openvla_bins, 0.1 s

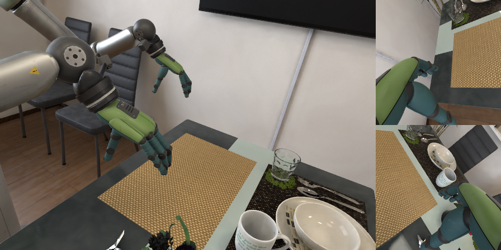R -106 70 495, -12 87 48, 99 12 2, 96, tips 15 -12 123, 21 106 124, 4 106 125, -13 107 122, -28 104 102. L -62 -120 868, -12 87 48, -99 -12 -3, 96, tips 15 12 123, 21 -106 124, 4 -106 125, -13 -107 122, -28 -104 102. Camera 1255, 12 -87 -48

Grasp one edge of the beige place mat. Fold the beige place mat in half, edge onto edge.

128 128 128 128 128 128 255 128 128 128 128 128 128 128 128 128 128 128 128 128 128 128 128 128 128 128 128 128 255 128 128 128 128 128 128 128 128 128 128 129 128 128 128 128
